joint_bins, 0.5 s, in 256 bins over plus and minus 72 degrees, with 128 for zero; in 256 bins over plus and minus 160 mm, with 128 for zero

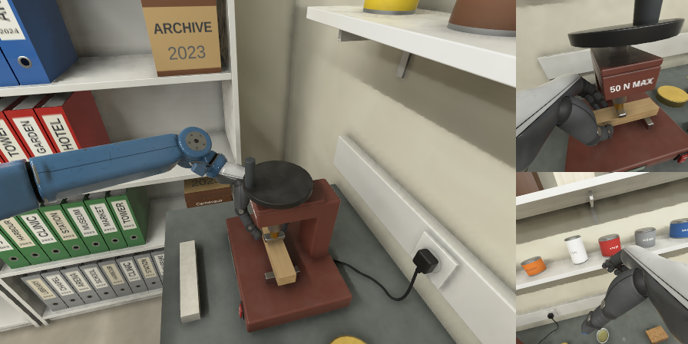R joints 97 28 -70 132 39 -96 134, 633 87 579, 47 64 -60, 87 -43 23, 136, tips 21 -15 175, 30 148 177, 6 149 178, -18 150 173, -40 147 146. L joints 11 70 -10 61 120 -53 -32, 680 773 100, 16 -48 -86, -99 -8 -14, 43, tips 22 -34 176, 34 -99 178, 9 -99 178, -14 -57 94, -30 -56 85. Torso joints 479. Camera 544 344 612, 19 78 -60, 97 -24 0

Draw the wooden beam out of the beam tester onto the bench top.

128 128 128 128 128 128 128 255 128 128 128 128 128 128 128 128 128 128 128 128 128 128 128 128 128 128 128 128 128 128 38 130 106 122 126 141 125 127 139 124 127 128 126 128 128 126 128
